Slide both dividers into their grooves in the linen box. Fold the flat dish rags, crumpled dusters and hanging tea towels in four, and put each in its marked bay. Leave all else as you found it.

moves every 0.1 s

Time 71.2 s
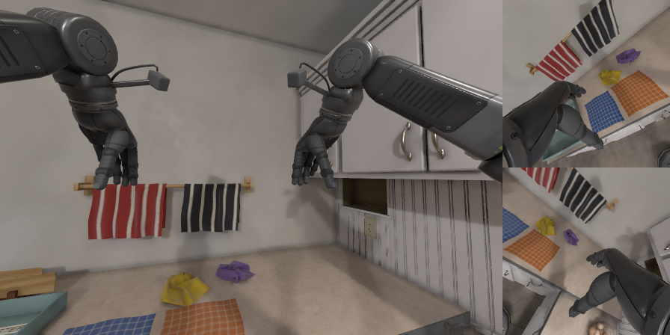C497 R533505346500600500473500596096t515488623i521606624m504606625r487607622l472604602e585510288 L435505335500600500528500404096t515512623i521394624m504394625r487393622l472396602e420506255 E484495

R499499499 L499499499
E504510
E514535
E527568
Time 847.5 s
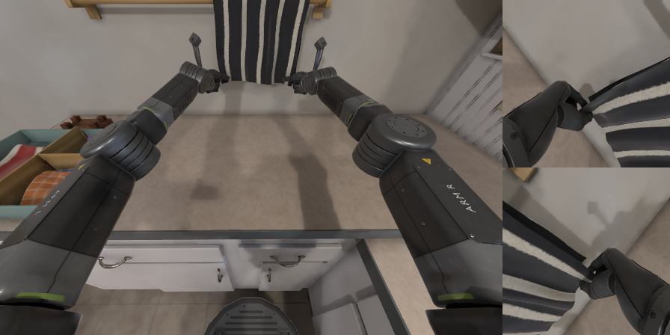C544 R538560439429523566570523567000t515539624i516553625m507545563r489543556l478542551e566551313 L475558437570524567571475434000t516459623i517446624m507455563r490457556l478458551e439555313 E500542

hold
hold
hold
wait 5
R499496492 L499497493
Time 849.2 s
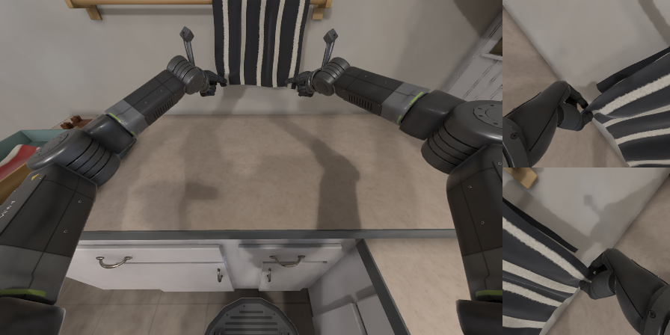C544 R538557423428528563569529566000t515539623i516553625m507545563r489543556l478542551e590542305 L474556422572528564570470435000t516459623i517447624m507455563r490457556l478458551e419557309 E500542

R500495470495498500500 L498497471495502499500e479495493
R499496470494498501500 L498497471495502500500e481498492
R500496470494498501500 L498497471495502500500e482498492
R500497470494498501500i502488495 L498498471495502499500
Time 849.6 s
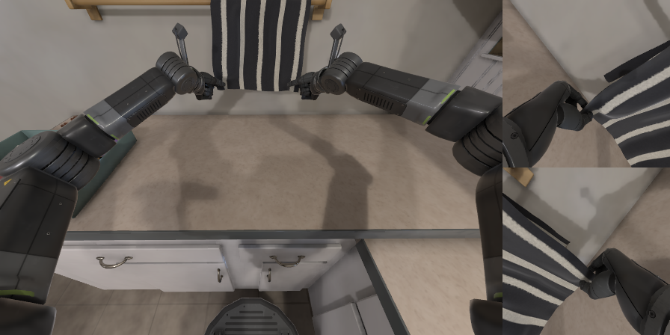C544 R538555410426532559567535565000t515539623i516553625m507545563r489543556l478542551e598539300 L473555410573532560568465436000t516459623i517447624m507455563r490457556l478458551e410556306 E500542

R500499470494498501500e516494488 L498499471494502499500
R499499470494498501500e515494488 L499499471494502499500
R499500471494498501500e514494488 L499500471494502499500
R500501471493498501500e514497488 L498502471493502499500
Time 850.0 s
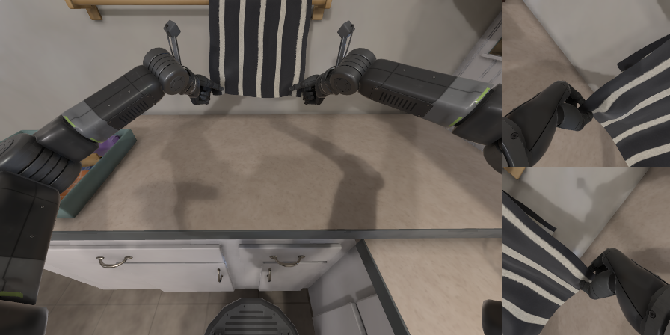C544 R538556399424535555565541563000t515539623i516553625m507545563r489543556l478542551e605537295 L473556399575536556566459437000t516459623i517447624m507455563r490457556l478458551e404556303 E500542

R500502471493497501500e513498489 L497502471493503499500
R499502471493497502500e512497489 L498502471493503498500
R499502470493497502500e512498489 L497502470493503498500
R499502470492497502500 L498502470492503498500
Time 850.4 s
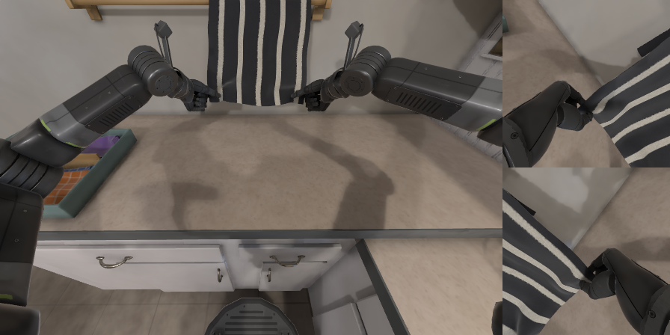C544 R538557388422539549562549561000t515539623i516553625m507545563r489543556l478542551e610536290 L472557387578539550563451440000t516459623i517447624m507455563r490457556l478458551e398556299 E500542

R499502471493497502500 L498502471492503498500
R499502471493498502500 L498502471493502498500
R500501471493498501500 L498501471493502498500
R499499470493498501500 L498499470494502498500
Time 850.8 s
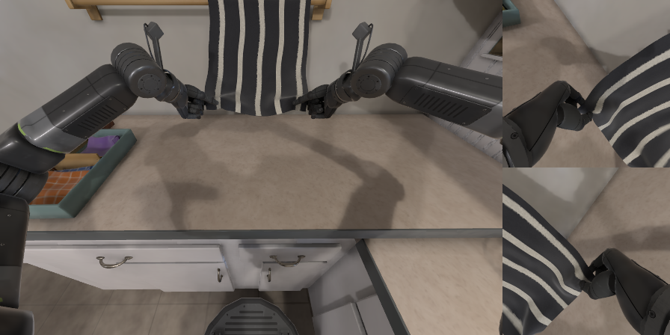C544 R538558377420541543560556558000t515539623i516553625m507545563r489543556l478542551e615536286 L471558376580541544560444443000t516459623i517447624m507455563r490457556l478458551e393556296 E500542

R499498470494498501500 L498497470494502499500
R499495468494498502500e510495486 L498495468494502499500
R499492468494498502500 L498491468494502498500
R499489471495498501500 L498489471495502498500
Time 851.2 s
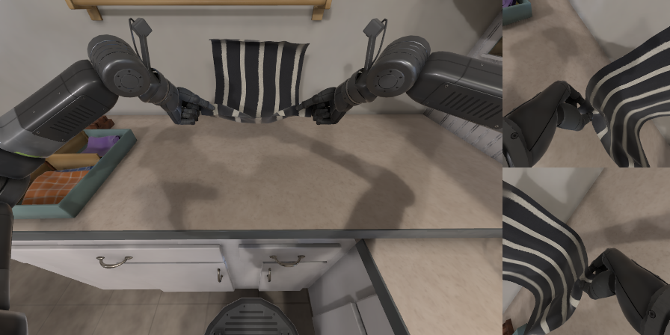C544 R537556365418542538557562554000t515539623i516553625m507545563r489543556l478542551e619535281 L471556365582542539558438446000t516459623i517447624m507455563r490457556l478458551e389555292 E500542

R499488477497498501500 L498488477496502499500
R499485484 L498485484
R499482489 L498482489500501499500
R498477493501499500500 L498477493502501499500e498489497
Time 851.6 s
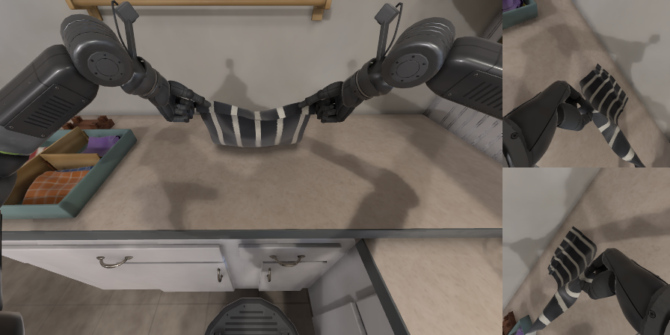C544 R537551359417542536556563554000t515539623i516553625m507545563r489543556l478542551e620534278 L470551359583542537556437447000t516459623i517447624m507455563r490457556l478458551e388553291 E500542

R498473494502499501500 L498474494503501499500
R498469494503499501500 L498468494503500500500
R499467494504500501500 L498467494503500500500
R499465495504500500500 L499465495504500500500
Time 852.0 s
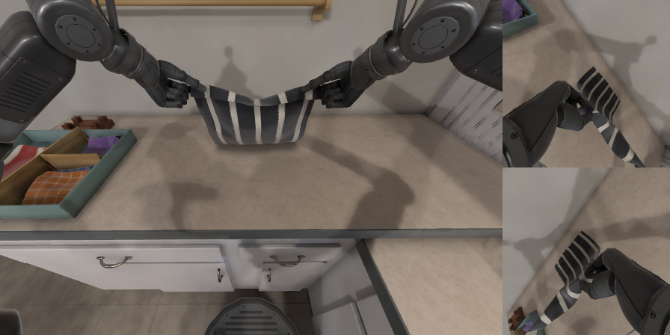C544 R536539358416540537555561557000t515539623i516553625m507545563r489543556l478542551e620531278 L469539357583541538556439444000t516459623i517447624m507455563r490457556l478458551e388548290 E500542

R499465495504500500500e496487497 L499466495504501500500
R499467495503499500500e495486497 L499467495503501500500
R499469493503499500500 L499468493503500499500
R499469492503500501500 L499469492503500499500
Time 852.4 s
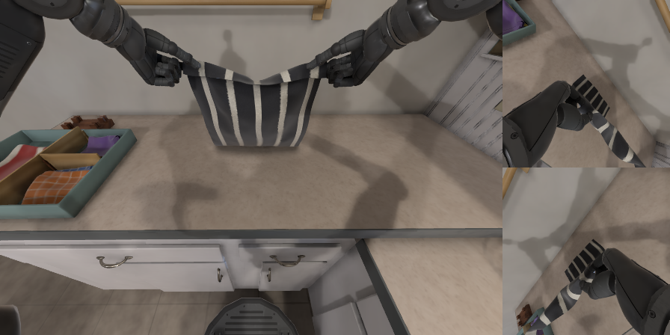C544 R536528356416539538554559560000t515539623i516553625m507545563r489543556l478542551e618526276 L469528356583539539555441441000t516459623i517447624m507455563r490457556l478458551e390542291 E500542

R499469491503500501500 L499470491503500499500
R500470491 L499470491e503484498
R500470490502499500500 L499470490502500500500
R499470489503500500500 L499470489503501500500
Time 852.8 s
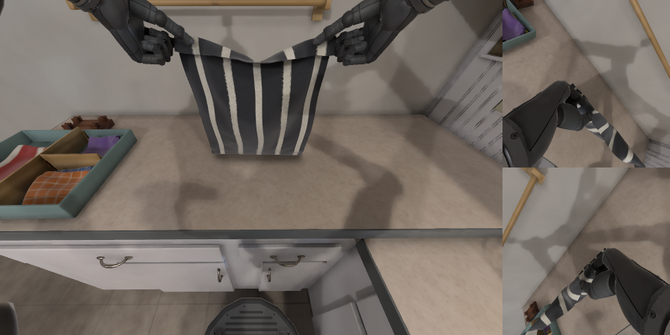C544 R536516353416537539554558562000t515539623i516553625m507545563r489543556l478542551e617522276 L469516353584537540555442439000t516459623i517447624m507455563r490457556l478458551e391537291 E500542

R499471489503500500500 L499471489
R499471488 L500470488502501500500
R500471488502499501500 L500471488502500500500
R500471487e496488494 L500472487
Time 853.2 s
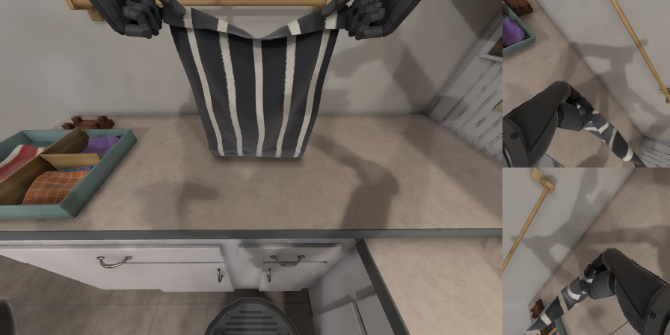C544 R536505349415535540553556564000t515539623i516553625m507545563r489543556l478542551e615518275 L469504349584536541554444437000t516459623i517447624m507455563r490457556l478458551e394531290 E500542

R500472486502500500500 L499473486502500499500
R499474485502500500500 L499474485502500499500
R499475485502500500500 L499475485502500500500
R499477484 L499476485502500500500
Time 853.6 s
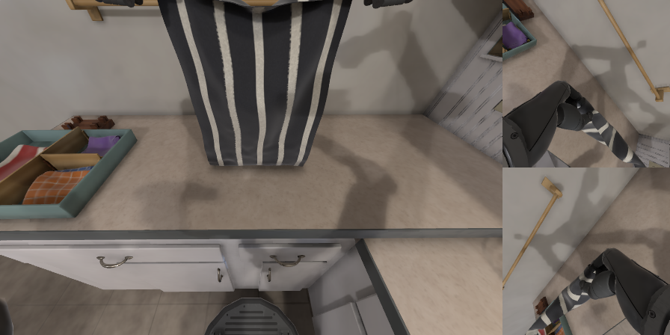C544 R536495344415534540553555565000t515539623i516553625m507545563r489543556l478542551e614514273 L468495343584535541554445436000t516459623i517447624m507455563r490457556l478458551e396526289 E500542

R500478483502500500500 L499477484502500500500
R500479481 L499479482
R499480480 L500480479501500500500
R499480478501500500500 L500480477501500500500
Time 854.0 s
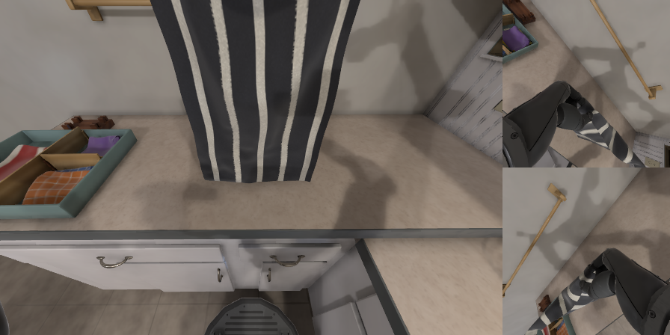C544 R535487337415534541553554566000t515539623i516553625m507545563r489543556l478542551e613511270 L468487337584534542554446435000t516459623i517447624m507455563r490457556l478458551e397521288 E500542

R499480476 L499481476502500500500e500486490
R500482475502500500500 L499481475e499486488
R500483474e500492487 L499483474e498485485
R500485474 L499485474e497485484
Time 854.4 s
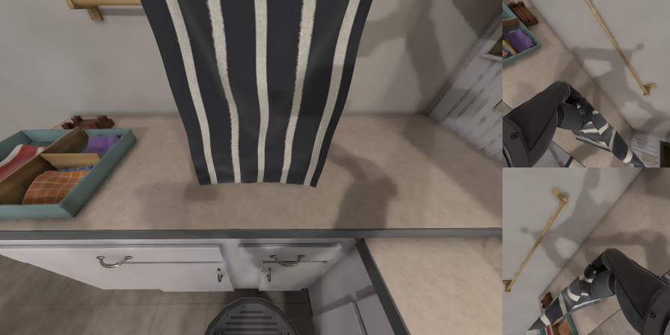C544 R535481327415533542553552567000t515539623i516553625m507545563r489543556l478542551e612508267 L468480327584533542554447434000t515459623i517447624m507455563r490457556l478458551e397515283 E500542

R500486475 L499487476501500500500e497487485
R499489479 L500489479e497490487
R499492485 L500492485e498492490
R500495493 L500495492e498495493
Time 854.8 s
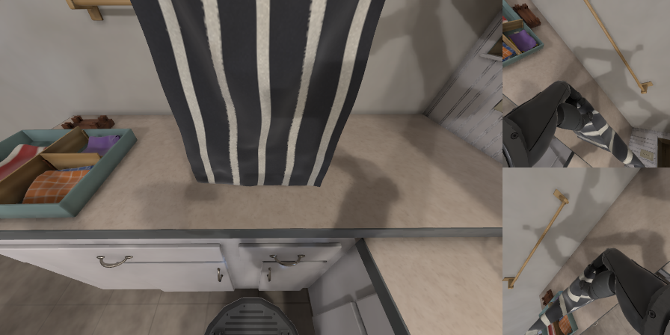C544 R535477320415533542553552567000t515539623i516553625m507545563r489543556l478542551e612505263 L468476320584532543554448434000t515459623i517447624m507455563r490457556l478458551e396511278 E500542

hold
hold
R500500501
R500500500501500500500
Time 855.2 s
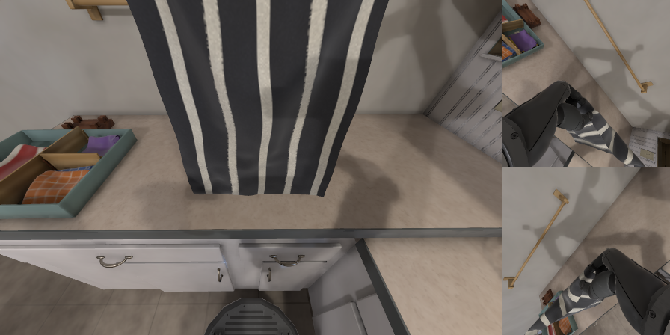C544 R535477320415533541553552567000t515539623i516553625m507545563r489543556l478542551e612505263 L468476320584533543554448434000t515459623i517447624m507455563r490457556l478458551e396510277 E500542

hold
hold
hold
hold
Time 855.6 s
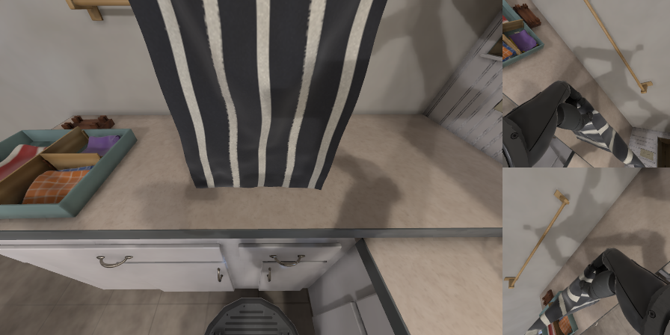C544 R535477320415532542553552567000t515539623i516553625m507545563r489543556l478542551e612505263 L468476320584533543554448434000t515459623i517447624m507455563r490457556l478458551e396510278 E500542

hold
R500500501 L500500502
R500500502 L500500503
hold
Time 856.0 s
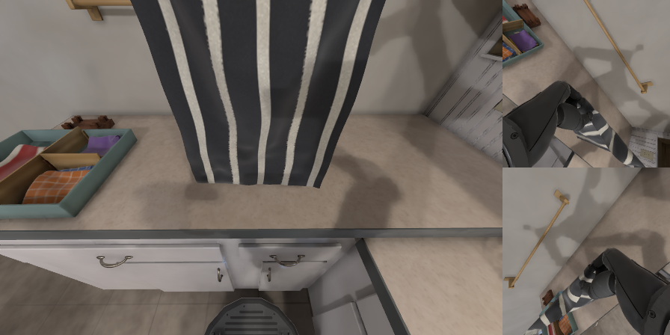C544 R535477320415532542553552567000t515539623i516553625m507545563r489543556l478542551e612505263 L468476320584533543554448434000t515459623i517447624m507455563r490457556l478458551e396510278 E500542

L500500501
hold
hold
hold
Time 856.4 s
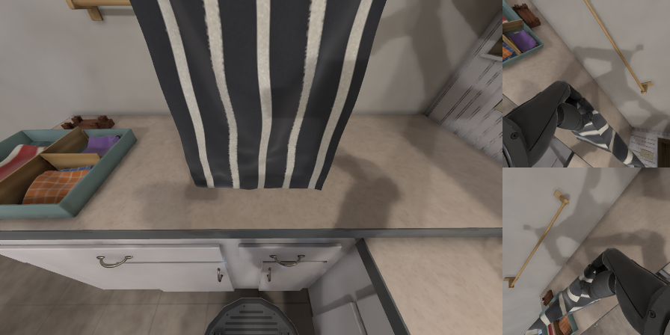C544 R535477320415532542553552567000t515539623i516553625m507545563r489543556l478542551e612505263 L468476320584533543554448434000t515459623i517447624m507455563r490457556l478458551e396510278 E500542

hold
hold
hold
hold
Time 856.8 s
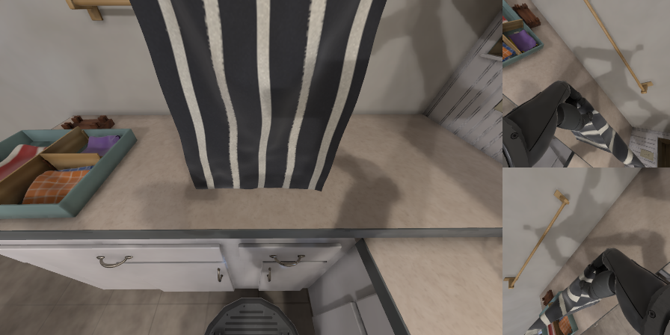C544 R535477320415532542553552567000t515539623i516553625m507545563r489543556l478542551e612505263 L468476320584533543554448434000t515459623i517447624m507455563r490457556l478458551e396510278 E500542

hold
hold
hold
hold
